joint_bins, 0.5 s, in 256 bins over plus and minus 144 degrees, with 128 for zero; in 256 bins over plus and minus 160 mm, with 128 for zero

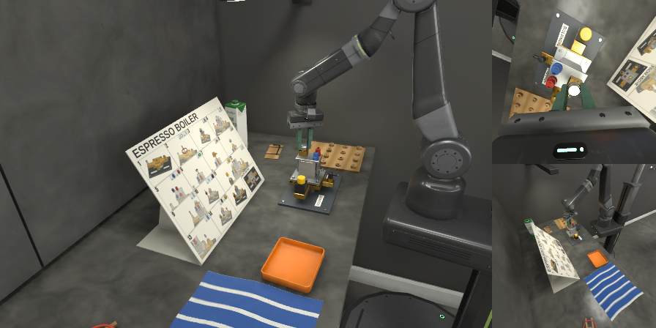R joints -8 26 99 0 55 -120, 474 -4 173, 0 0 -100, 78 62 0, 23. Torso joints 480. Base. Camera 86 998 664, 47 -75 -46, -86 -51 -4

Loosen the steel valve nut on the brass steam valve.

128 128 128 128 128 88 88 128 128 128 128
